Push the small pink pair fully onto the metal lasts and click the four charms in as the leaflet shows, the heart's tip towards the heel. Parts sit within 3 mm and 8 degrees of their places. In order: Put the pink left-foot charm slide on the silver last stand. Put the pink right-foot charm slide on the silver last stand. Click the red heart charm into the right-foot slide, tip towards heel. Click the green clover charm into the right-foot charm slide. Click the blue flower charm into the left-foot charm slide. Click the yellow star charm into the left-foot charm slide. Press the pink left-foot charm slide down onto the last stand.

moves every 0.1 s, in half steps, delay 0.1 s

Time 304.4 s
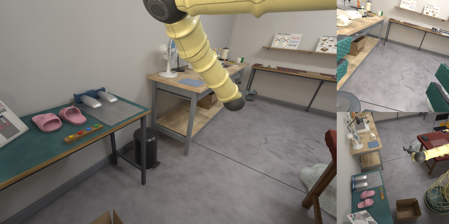C527 R602564454551507586586505449112e498480354

hold
R496498498501500504500
R490498492502498511500
R486498487506498515500
R481500484508498522500
R466500475512496538500
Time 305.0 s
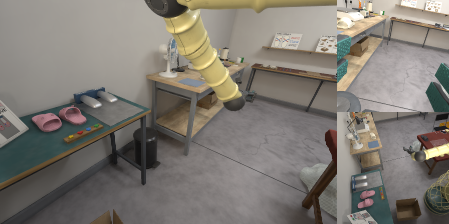C527 R599564452549510587585516450112e497476354

R447500461516494559500
R435500452517494574500e519400514
R429498447518496582500e529388521
R427498446517498585500e536392524
R428500448515500585500e544402528
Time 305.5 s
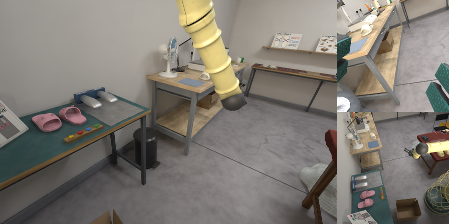C527 R582564439534523591555574461112e502450357

R427502446510502585500e552408533
R427500446509502586500e558416538
R425500445507504588500e563424542
R425500445503506585500e571434546
R424500446500510585500e576442550
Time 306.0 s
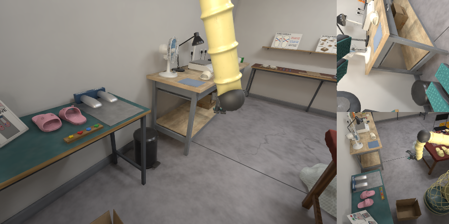C527 R561564424515535593483593468112e518429367

R423500444497512587500e581454554
R421500442494514587500e586466558
R421500442491514586500
R423500444489516583500
R420502441485520583500
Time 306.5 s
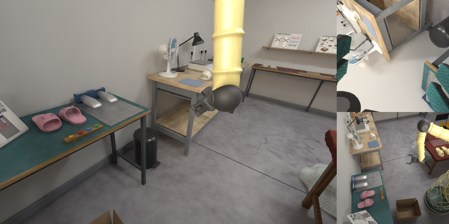C527 R540564409497544590418550473112e539420381

R419502439481522581500
R420502441477522579500e580524559
R420500441473526577500e582534560
R419502439470528576500e572544555
R416502439468530573500e561554550
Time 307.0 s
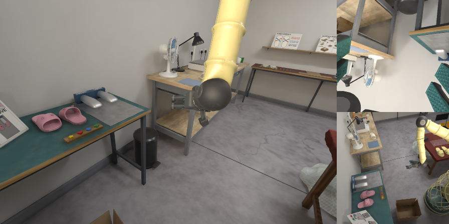C527 R518564393482555582403476495112e559427396

R416502439466534570500
R415502437462536568500
R417502436458538566500
R417502436455540562500
R417502436455544558500
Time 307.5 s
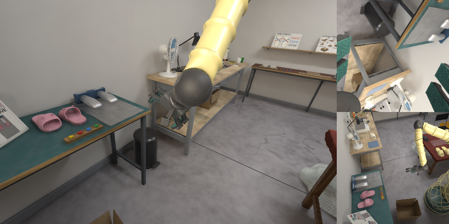C527 R496564376472567568440432542112e567443405

R417502436453546555500
R414502435449548552500
R416502434448550548500
R417502436447552544500
R417502436446554537500e486564505
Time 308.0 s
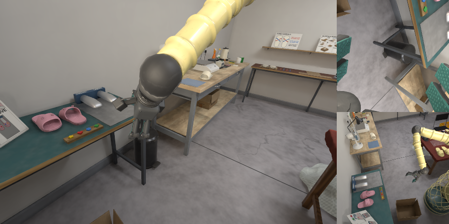C527 R473564359466580550502448585112e565459407

R416502434443556534500e480568499
R425502440449552528500
R436502449457544522500
R452500462467534515500
R471502476478520510500
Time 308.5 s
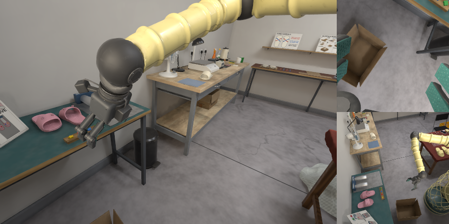C527 R455564345464589529550491586112e558473406

R484502484487512506500
R488500489491510504500
R490500492494506502500
hold
hold
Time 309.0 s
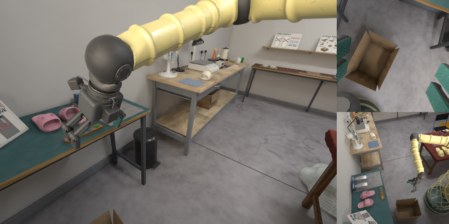C527 R451564343464590525557500582112e557475405

R502500499
hold
hold
hold
B501500496
B501500489
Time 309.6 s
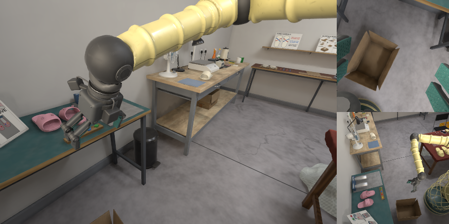C527 R452564343464590525557500582112e557475405

B502500482
B503500476
R501500502 B504500469
B506500462
B507500456
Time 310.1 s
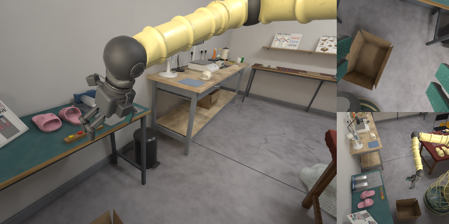C527 R461564356466590529564500577112e574475409

B507500450
R503498501 B507500444
B508500438
B509499434
B510499430
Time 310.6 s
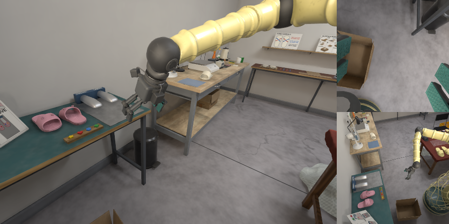C527 R487564383473590535578500563112e610475411

B510499426
R500500500 B511499423
B511499421
B511499417
B511499417
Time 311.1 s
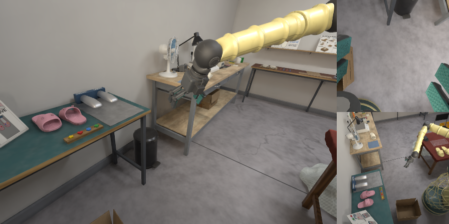C527 R530564410484590541593500538112e657475402

R501498497501502502500 B512499415
B512499416
R500500500500500500500 B512499416
B511499415
B511499417
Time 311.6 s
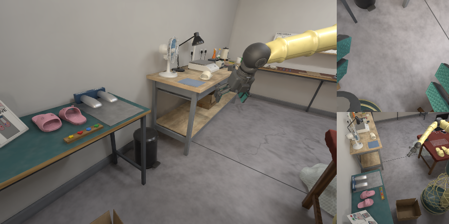C527 R585564424497590544600500506112e704475376

B511499420
B511499423
B510499426
R497500499 B510499429
B509499433
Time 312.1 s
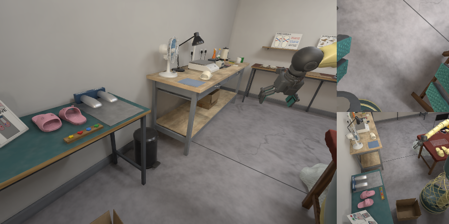C527 R638564422510590543597500477112e737475342

B508499437
B508499443
B507499448
R497500502 B506499454
B505499461
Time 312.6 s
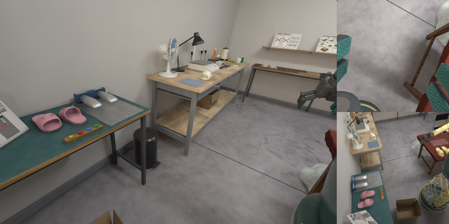C527 R675564409519590540590500456112e753475312

B505499467
B504499474
R498500501 B502500481
B501500488
R496498501
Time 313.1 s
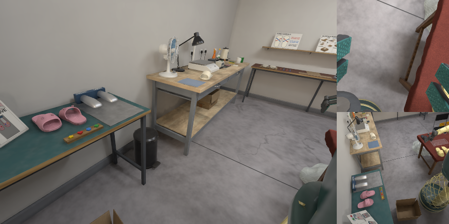C527 R691564401523590538585500447112e759476299

B503500502
B507500508
B512500516
B517500525
R498502504500498500500 B523500532
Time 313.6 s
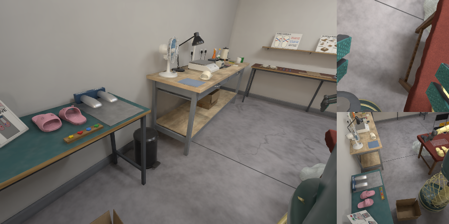C527 R689564407522589539586500449112e760475310

B528501539
B533501546
R498502504 B537502550
B542502556
B546503561
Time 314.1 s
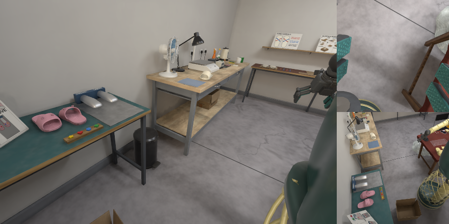C527 R672564437515589542594501465112e757476354

R497500502 B550503566
B554503570
B557504574
B559504578
B561505579
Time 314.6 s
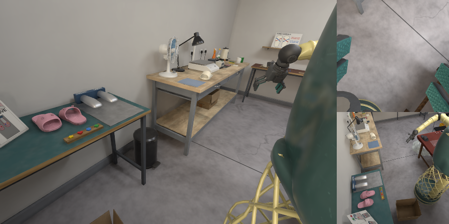C527 R635564479504589544599501490112e737475423

B563505581
B564505582
B565506584
B566506584
B566506583
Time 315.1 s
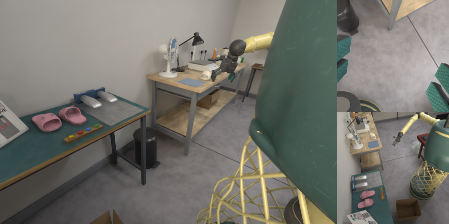C527 R578564515490589544598501521112e691475494

B565505582
B565505581
B564505580
B562505579
B559505576
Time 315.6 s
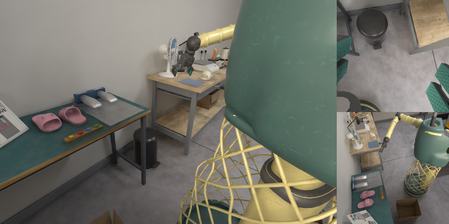C527 R512564532477590538587500550112e628475547

B556505571
B553504566
B549504561
R502498499 B546503558
B542503552
